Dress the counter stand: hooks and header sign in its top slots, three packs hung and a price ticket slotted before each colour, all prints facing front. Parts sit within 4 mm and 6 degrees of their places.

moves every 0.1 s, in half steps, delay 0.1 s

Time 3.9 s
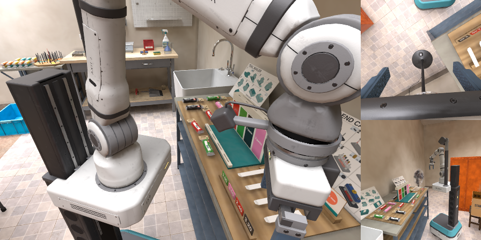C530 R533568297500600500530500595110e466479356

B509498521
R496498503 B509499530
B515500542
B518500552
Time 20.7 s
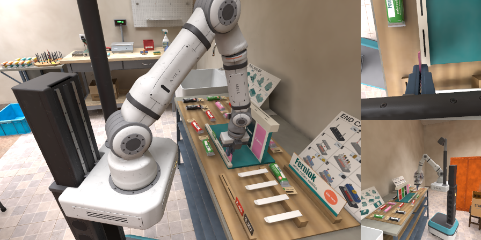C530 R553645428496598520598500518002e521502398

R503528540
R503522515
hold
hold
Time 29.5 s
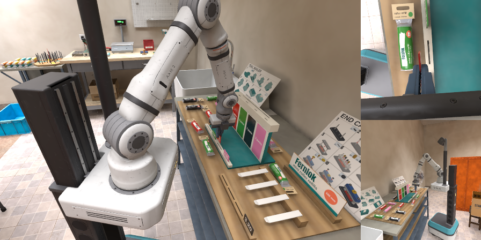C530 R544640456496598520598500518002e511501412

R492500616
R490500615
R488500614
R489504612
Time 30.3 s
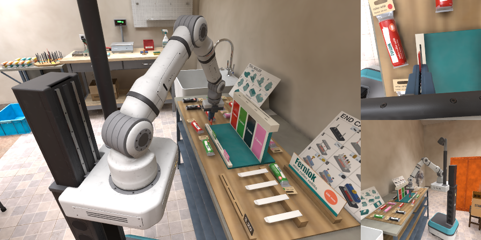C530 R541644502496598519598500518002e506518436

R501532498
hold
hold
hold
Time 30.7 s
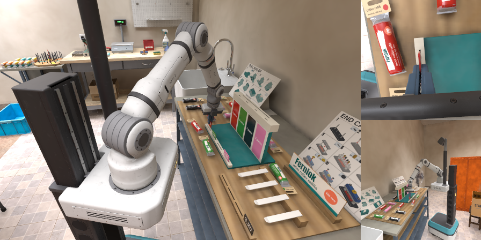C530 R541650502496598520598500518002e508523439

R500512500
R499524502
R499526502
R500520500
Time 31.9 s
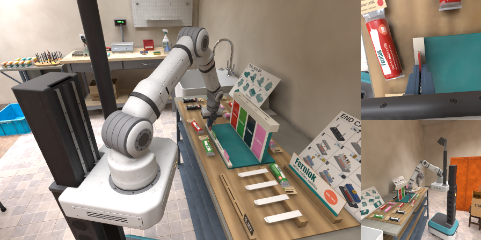C530 R541656503496598520598500518002e509527441

R502510501
hold
hold
R500502500501500498500
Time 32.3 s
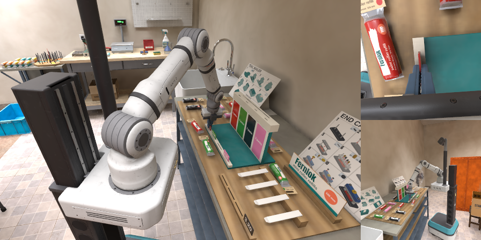C530 R541657503496598520598500518002e509528442

R500502500501500498513
hold
hold
hold
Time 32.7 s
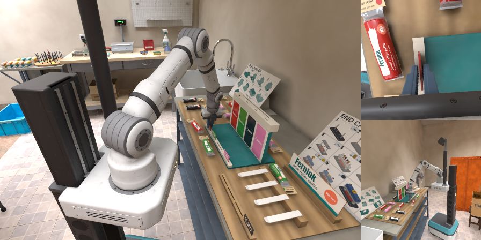C530 R541658503497598520598499518013e509528442

hold
hold
hold
hold
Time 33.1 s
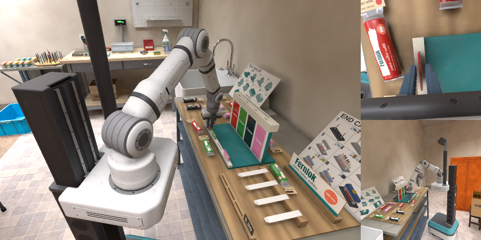C530 R541658503497598520598499518015e509528442

hold
hold
R500476500
R501454494500500500503
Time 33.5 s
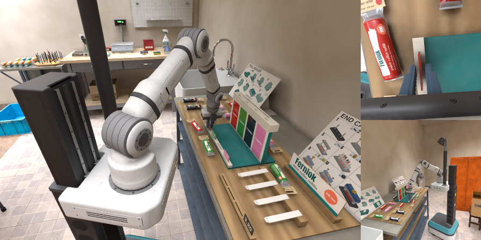C530 R541657503497598520598499518015e509528442

R503444465
R506452435
R510470410
R511488395
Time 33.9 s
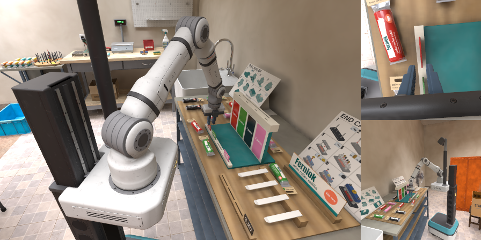C530 R542647494497598521598499518018e508519435

R511498388
R511500388
R510500389
R511500390
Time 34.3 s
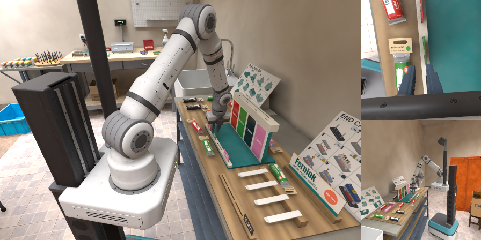C530 R544646470497598521598499518018e511510424

R511500390
R510500389
R510500389
R510498389497500501500
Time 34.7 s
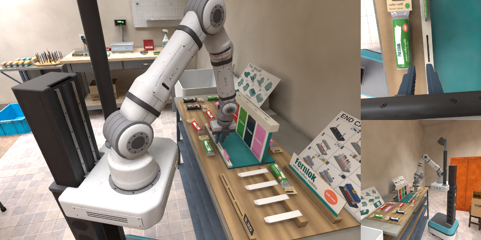C530 R546646447497598521598499518018e515505412

R511500390
R511500390
R510500389
R510500389
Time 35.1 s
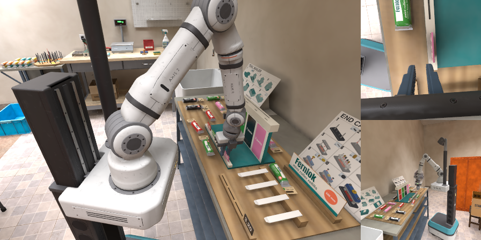C530 R548646424497598520598500518018e519501399

R510500389
R510500389
R510500389
R511500390
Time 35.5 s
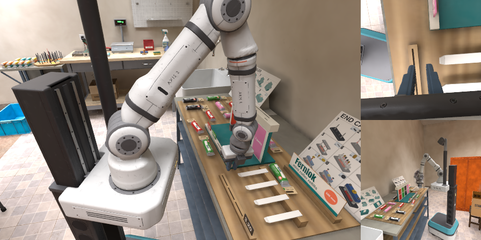C530 R550646400497598521598500518018e523500384

R511500390
R511500390
R511500390
R511500390
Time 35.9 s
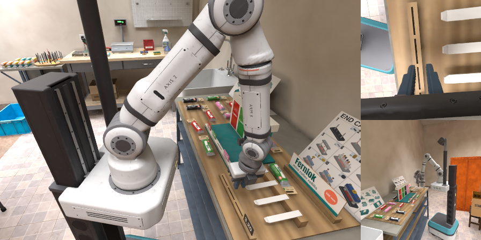C530 R552645377497598521598500518018e525499368

R510502392
R509506398
R508520427
R505530457
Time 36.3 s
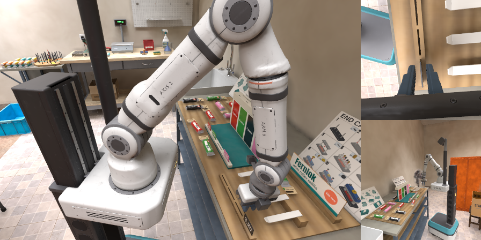C530 R554646355497598521598500518018e524501353

R502524483
hold
hold
R500500500
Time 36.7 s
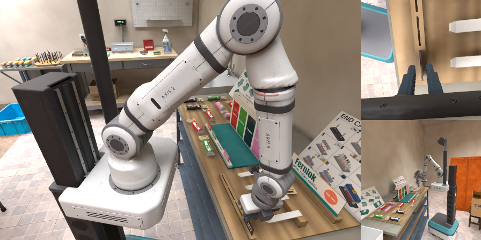C530 R555650351497598520598500518018e527505349

R500504500
R501520498
R500536500
R503544499
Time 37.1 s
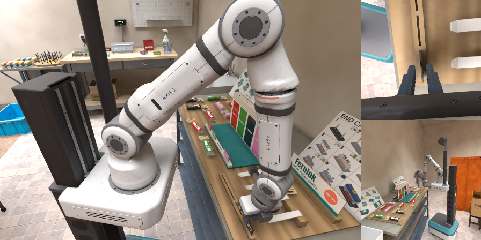C530 R555653351497598520598500518018e529506348

R500540500
R500526500
R500510500
hold
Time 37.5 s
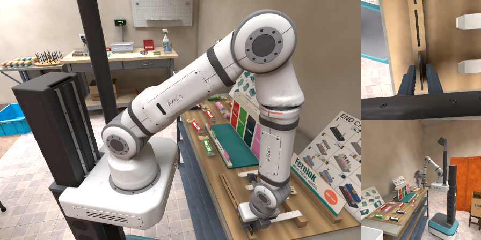C530 R555660351497598520598500518018e534512347

hold
R500500500502500501482
hold
hold
hold
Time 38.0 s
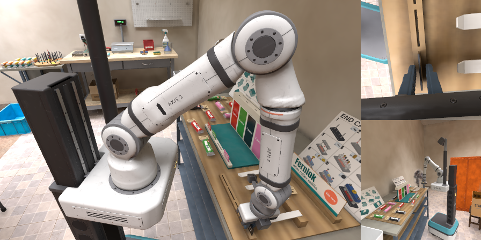C530 R555660351496598521598500518012e534513346

hold
hold
hold
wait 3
R499476502
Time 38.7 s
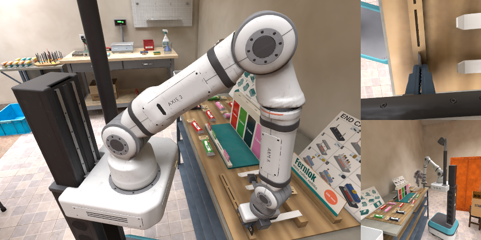C530 R555660351496598521598500518002e534513346

R497450505
R498428521
R497424544
R496436571
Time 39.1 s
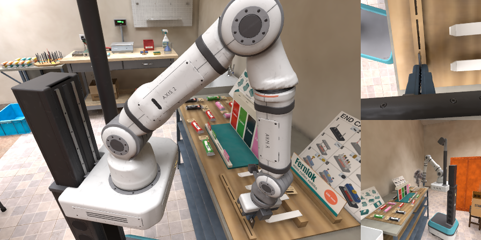C530 R555649354497598520598500518002e528505349

R494452592
R493464605500500500500
R494470608
R492470607
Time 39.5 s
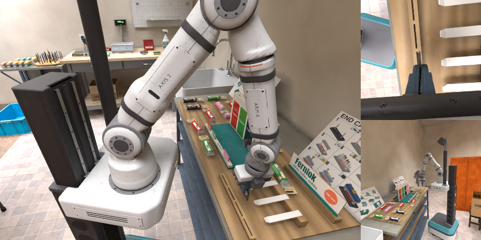C530 R554639374496598520598500518002e520496363

R494470608
R494470608
R494470608
R494470608
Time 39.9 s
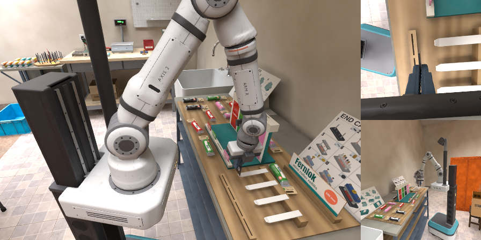C530 R552633397496598520598500518002e514492377

R495472611
R495482611
R495494611
R493512610
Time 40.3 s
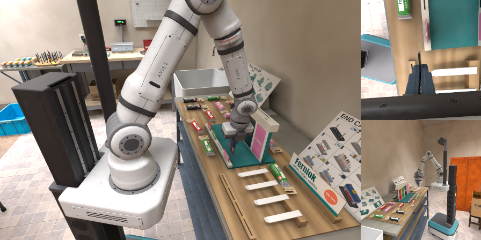C530 R551629420496598520598500518002e509491388

R494526608
R496542605
R497552598
R495560593
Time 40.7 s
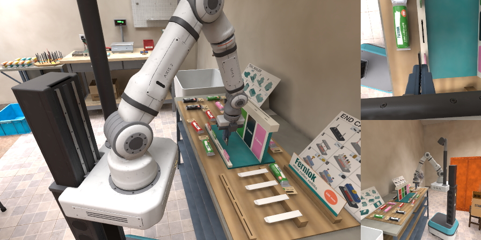C530 R550635442496598520598500518002e511496402

R496562584
R497558560
R499550531
R501530510
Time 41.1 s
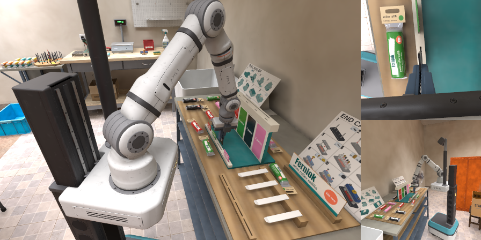C530 R549647458496598520598500518002e516507416

hold
hold
hold
R500500500
R500502500
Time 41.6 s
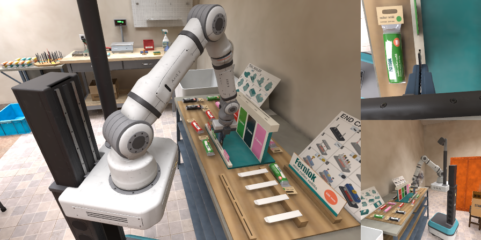C530 R549650458496598520598500518002e517510418

R500512500
R500522500
R499524502
R499520502
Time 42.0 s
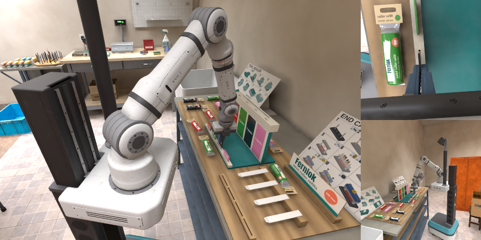C530 R549653458496598520598500518002e518512419

R500516500
R500512500
hold
R500502500
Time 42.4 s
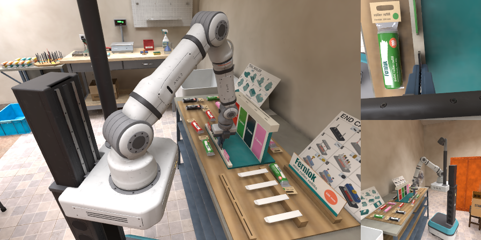C530 R549656458496598520598500518002e520514420

hold
hold
hold
R500504500
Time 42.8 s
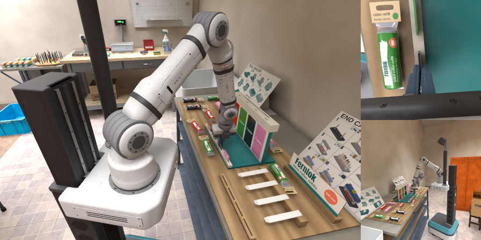C530 R549656458496598520598500518002e520515420

R500508500
R500508500
hold
hold
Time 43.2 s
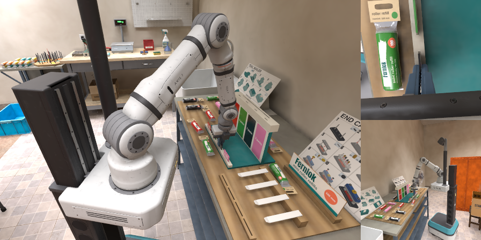C530 R549658458496598520598500518002e521516421

hold
R500500500500500500513
hold
hold
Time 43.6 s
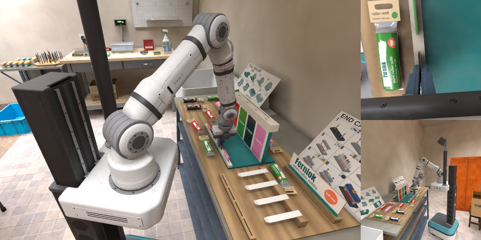C530 R549658458496598520598500518007e521516421

hold
hold
hold
hold
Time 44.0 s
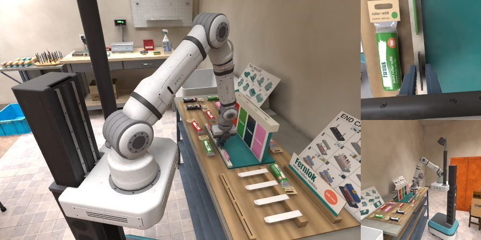C530 R549658458496598520598500518015e521516421

hold
hold
hold
hold
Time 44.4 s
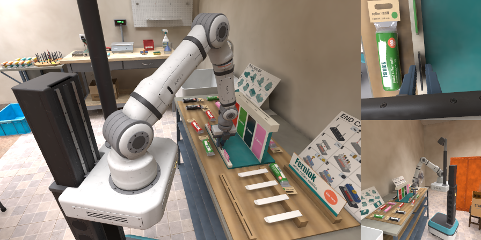C530 R549658458496598520598500518015e521516421

hold
hold
hold
hold
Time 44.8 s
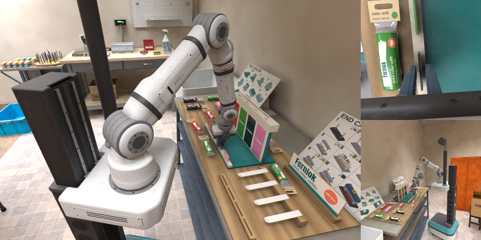C530 R549658458496598520598500518015e521516421

hold
hold
hold
hold
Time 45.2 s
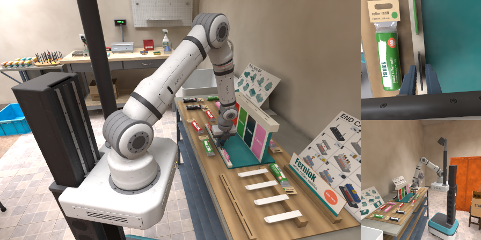C530 R549658458496598520598500518015e521516421

hold
R500476500
R501454498500498500521
R510444485499486497500
R520452472497474496500
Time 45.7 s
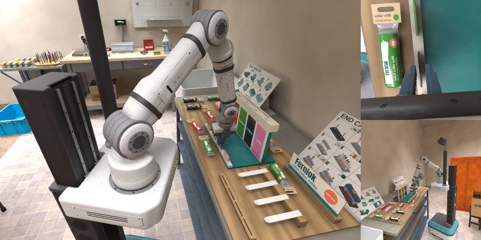C530 R549653458496598520598500519015e519512419

R529470463497466496500
R531490460497464496500
R529500459496462495500
R528500461496462495500
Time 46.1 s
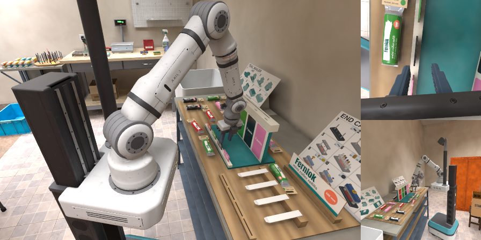C530 R554646451495598518592498540036e519508413

R528500461496462495500
R531500460496462495500
R531500460496462495500
R531500460498462495500
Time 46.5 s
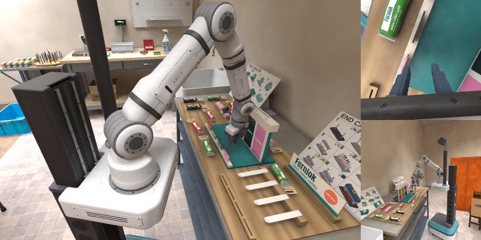C530 R561646443494599513577496564036e523509409

R529500459497462496500
R529500459496462495500
R531500460497464494500
R531500460497464494500
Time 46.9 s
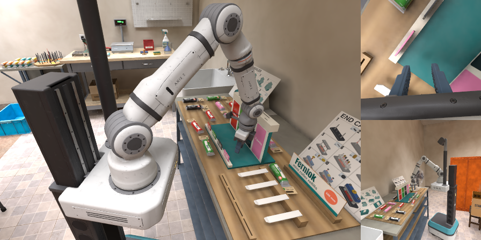C530 R567646434494599509556496583036e526510405

R531498460496462495500
R531500460496462495500
R531500460496462495500
R531498460496462495500
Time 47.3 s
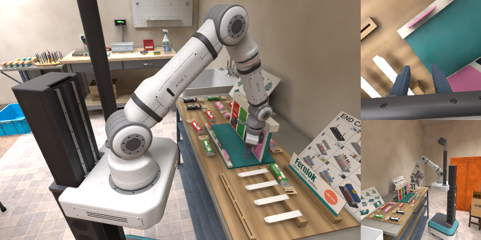C530 R573646425495600506531496595036e529510401

R531498460496462495500
R531500460497464494500
R531504460498464495500
R529510463497466496500
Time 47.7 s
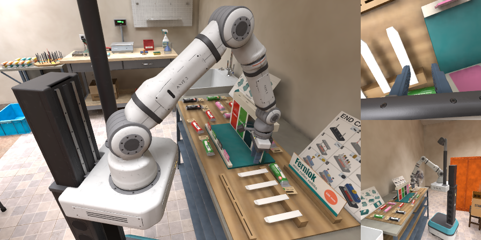C530 R580646417498600502504498600036e531511397

R522522471497472496500
R514528483497482496500
R507520490498492499500
hold
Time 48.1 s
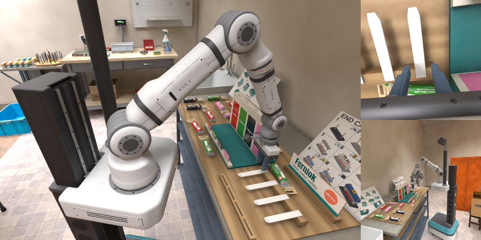C530 R585650411500600500483500599036e535514394

hold
hold
hold
R502516501
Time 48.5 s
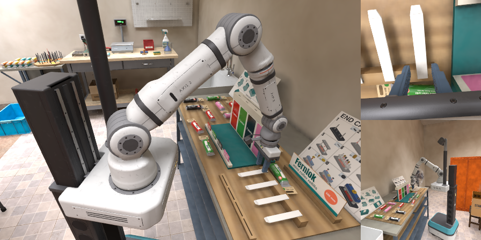C530 R585651410500600500482500598036e535515394

R502530501498500499500
R502538501
R499534502
R500522500
